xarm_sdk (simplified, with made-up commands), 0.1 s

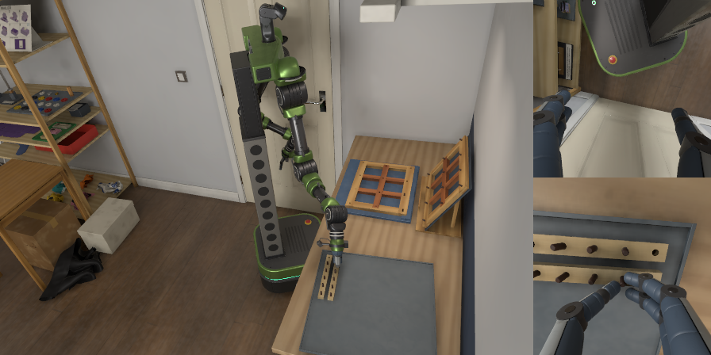R 138 -726 823, 0 0 -100, 25 97 0, 5, tips 0 -11 146, 12 11 147, -12 11 147. L 90 215 684, 7 -3 -100, -92 39 -7, 126, tips 0 75 145, 12 -74 147, -12 -74 147. Base. Camera -142 -1860 2205, 2 80 -60, 98 -13 -13
right.set_servo_cartesian([137.9, -725.9, 823.1, 179.7, 0.0, 165.7])
right.set_gripper_position(31)
right.move_thumb(0.0, -10.7, 146.0)
right.move_index(11.5, 11.0, 146.8)
right.move_middle(-11.5, 11.0, 147.1)
left.set_servo_cartesian([89.6, 215.0, 684.4, -175.7, 0.1, -112.9])
left.set_gripper_position(850)
left.move_thumb(0.0, 75.2, 145.4)
left.move_index(11.5, -74.1, 146.5)
left.move_middle(-11.5, -74.1, 146.5)
base.move(0.0, 0.0, 0.0)

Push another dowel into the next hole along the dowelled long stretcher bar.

right.set_servo_cartesian([138.3, -725.6, 825.3, 179.8, 0.0, 165.7])
right.set_gripper_position(0)
right.move_thumb(0.0, -5.5, 146.1)
right.move_index(11.5, 5.1, 146.9)
right.move_middle(-11.5, 5.0, 147.0)
left.set_servo_cartesian([89.5, 214.9, 684.5, -175.8, 0.1, -112.9])
